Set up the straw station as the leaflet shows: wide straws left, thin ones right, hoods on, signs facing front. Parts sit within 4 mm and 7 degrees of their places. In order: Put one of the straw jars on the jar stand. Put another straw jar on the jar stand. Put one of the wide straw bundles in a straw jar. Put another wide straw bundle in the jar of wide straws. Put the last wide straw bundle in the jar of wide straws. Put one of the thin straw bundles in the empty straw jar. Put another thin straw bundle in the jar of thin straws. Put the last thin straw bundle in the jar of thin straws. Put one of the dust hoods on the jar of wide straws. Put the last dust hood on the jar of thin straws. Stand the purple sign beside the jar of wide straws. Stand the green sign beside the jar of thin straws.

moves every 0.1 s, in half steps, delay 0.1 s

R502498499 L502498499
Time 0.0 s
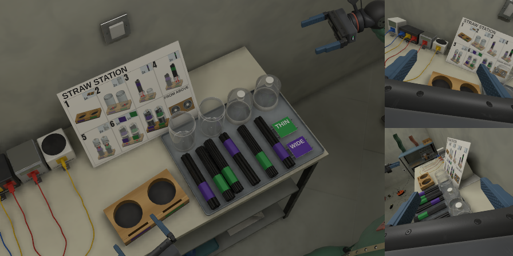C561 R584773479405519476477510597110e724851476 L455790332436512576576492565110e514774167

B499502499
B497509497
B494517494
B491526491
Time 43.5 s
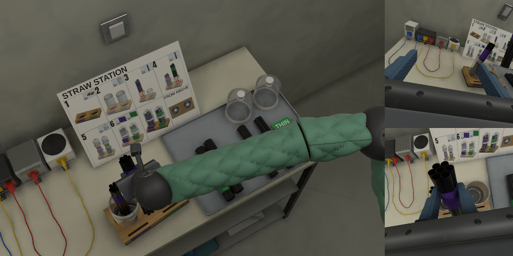C561 R451773366459572556582502557032e597708360 L419791282458512590590492543110e434774107

R444486455546498529500e420480436
R461488469532500521500e437494457
R481492485518500512500e459504478
R495496496508500506500
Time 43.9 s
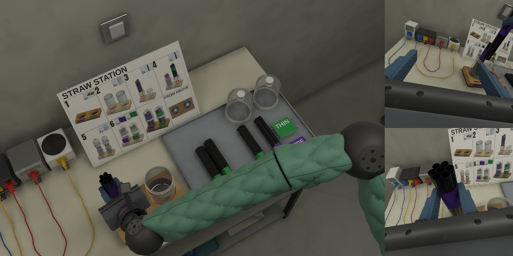C561 R439771357448544573581499558032e584701347 L419791282458512590590491543110e434774107

hold
hold
hold
hold
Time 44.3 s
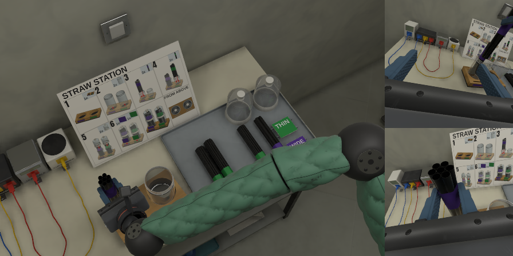C561 R439771357447542574581500558032e583701346 L419790282458512590590492543110e434774107

R504506498
R506520499
R506546499
R503570500e464538510
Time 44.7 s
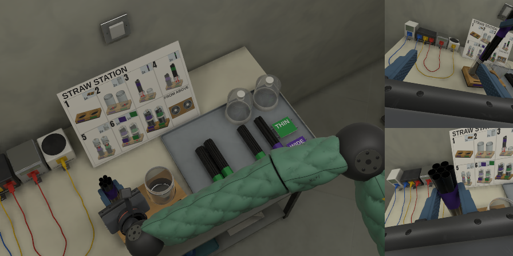C561 R439776357447542574581500558032e581704347 L419790282458512590590492543110e434774107

R501588498e457544509
R503598500e453552514
R504594501e455554515
R506586499e459552513
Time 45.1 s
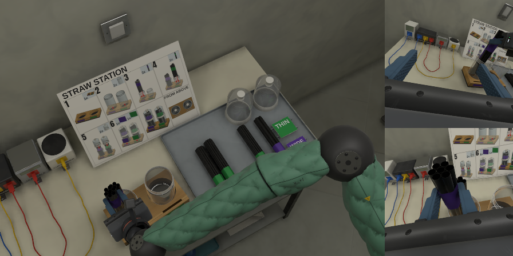C561 R439794357447542574581500558032e576710349 L419791282458512590590491543110e434775107

R504564498e465544508
R502542497
R503522500
R503512500
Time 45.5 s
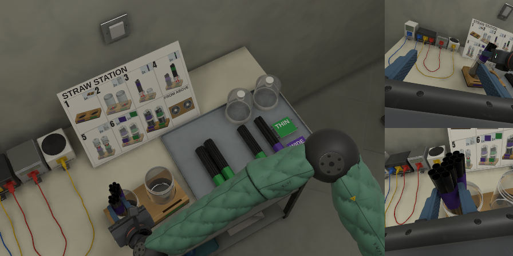C561 R439807357447542574581500558032e570718351 L419790282458512590590492543110e434774107

R504502501
hold
R503498500
hold
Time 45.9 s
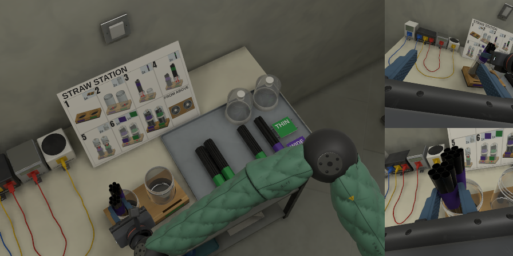C561 R439808357447542574581500558032e570718352 L419790282458512590590492543110e434774107

R503498500500500500510
hold
hold
hold
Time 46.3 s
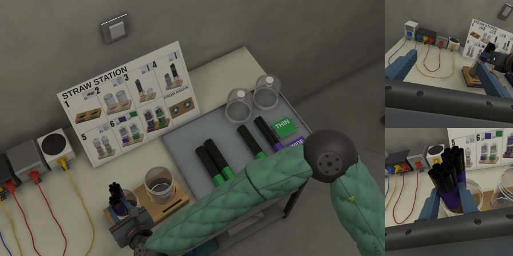C561 R439808357447542574581500558042e570718352 L419791282458512590590492543110e434775107

hold
R508492493
R512488484
R522480472e497488490
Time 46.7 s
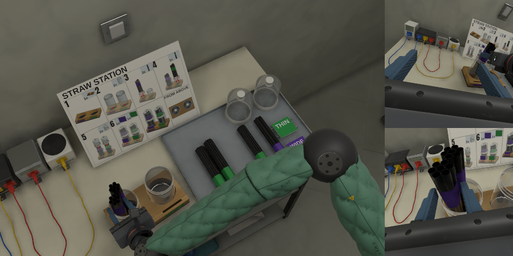C561 R440808356447542574581500558042e571718352 L419791282458512590590492543110e434774107

R533474465501500498500e503478487
R549478467504496488500e514472488
R562488483509490479500e527468491
R577498510515482466500e541462494
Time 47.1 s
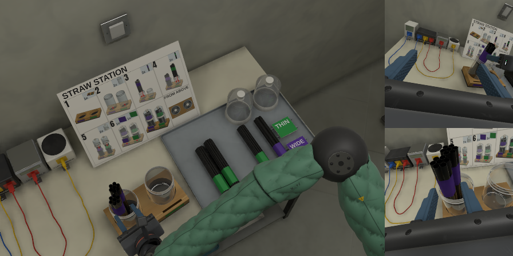C561 R447804349448543574580494560042e574712350 L419791282458512590590491543110e434774107

R589510533519476454500e549458496
R599520549524470445500e566480527
R603526554526466442500e579512558
R605528558525464440500e595544583
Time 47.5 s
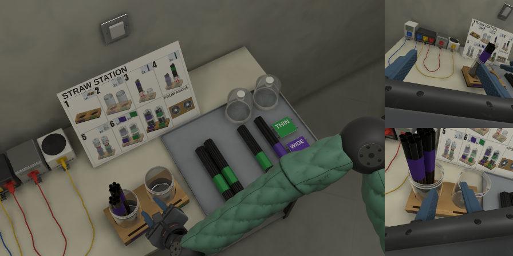C561 R466807356450550571559460570042e587704351 L419790281458512590590491543110e434774107

R603528560525462440500e603552582
R606528559526460439500e611564586
R603524557525458440500e611570579
R603526557522458443500e614570568
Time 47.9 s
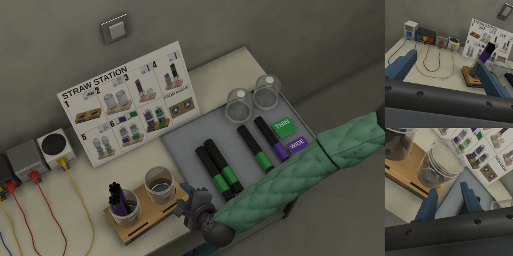C561 R487813369454558567514430570042e610713368 L419790282458512590590492543110e434774107

R605528558522456443500e619572559
R605528558522454443500e622574549
R605526558519452444500e619570536
R603526557518452445500e622576531
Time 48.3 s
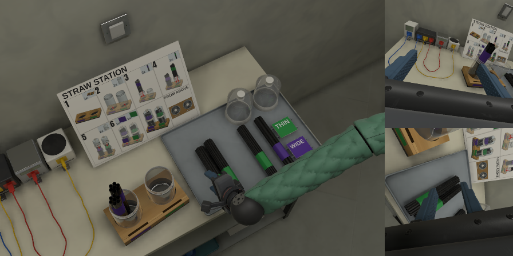C561 R509820381459566562462425554042e638727380 L419791282458512590590492543110e434774107

R603524557518450448500e611558515
R603528557518450448500e598522496
R605526558517446447500e589494482
R604526555516446448500e583488477
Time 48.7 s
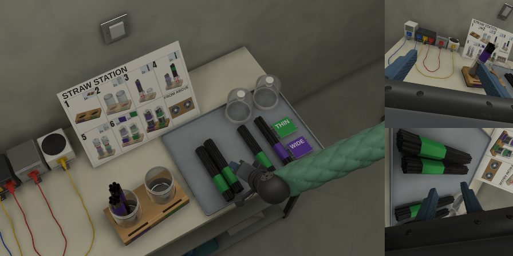C561 R531826393464573557422443524042e663737382 L419790282458512590590492543110e434774107

R607524558514444450500e582490474
R605526558513444452500e575492473
R605526558512444453500e572500473
R597524555511448458500e577538484
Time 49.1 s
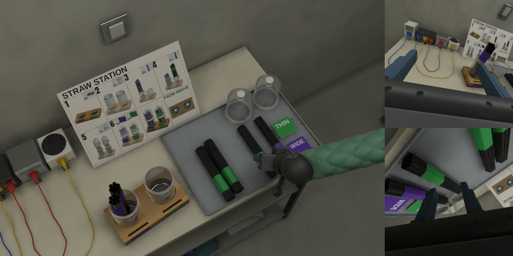C561 R552832405469580551405474483042e682735377 L419790282458512590590492543110e434774107

R582518545509454463500e578572496
R562516532507466472500e558574501
R541510520504478483500e537556502
R518502509502490491500e512528504
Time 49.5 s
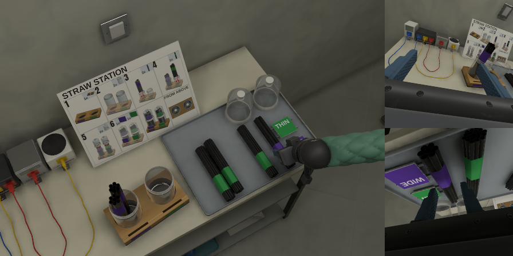C561 R568836413474584547412498453042e702749373 L419790282458512590590492543110e434774107

hold
hold
R501498498500500500500
hold
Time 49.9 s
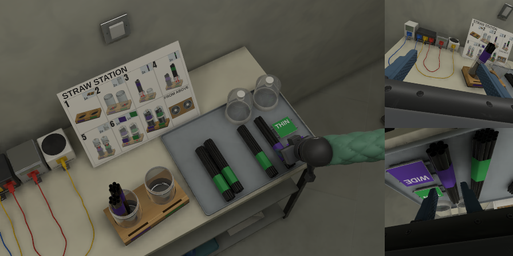C561 R569836414474585547412500452042e702751373 L419790282458512590590492543110e434774107

hold
R501504498500500500497e495510506
R502512497e498524509
R504526498e498536512
R504534498e497544513
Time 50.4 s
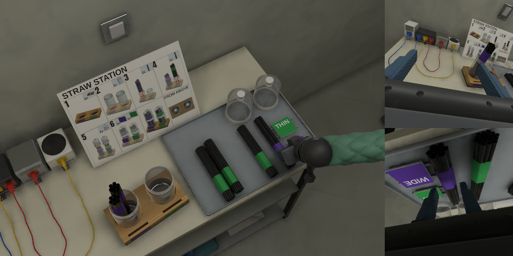C561 R569838414475585546412500452039e703753374 L419791282458512590590491543110e434774107

R504538498e497546513
R503534500e498542512
R501524498e497538510
R501514498e497526507
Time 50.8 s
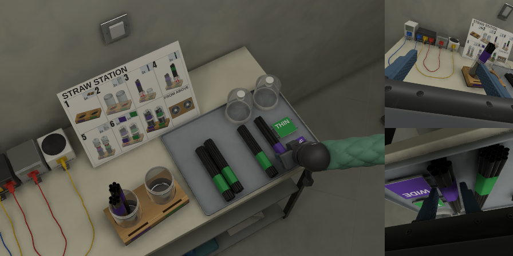C561 R569845414475585546412500452039e704762376 L419790282458512590590492543110e434774107

Re496512505
hold
hold
hold
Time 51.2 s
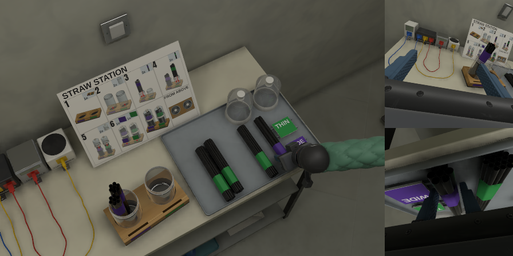C561 R569847414474585546412500452039e704766376 L419790282458512590590492543110e434774107

R503498500500500500481
hold
hold
R501498498
R501492498
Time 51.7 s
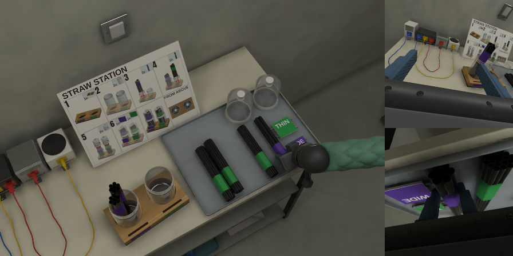C561 R569847414475585546412500452032e704766376 L419790282458512590590492543110e434774107

R501482498e498506503
R498464499e503516502
R498444496499502504500e504506498
R487430487495508509500
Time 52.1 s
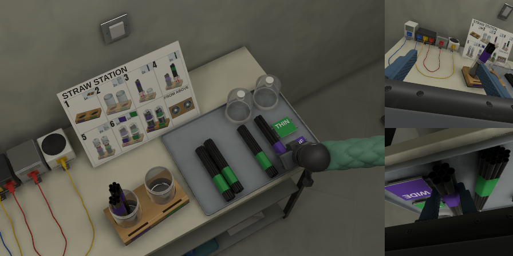C561 R569844414475585546412500452032e705767376 L419790282458512590590492543110e434774107

R470418473489514517500
R448420453481522523500
R429426438474530533500e459474516
R415428427467536538500e448472520
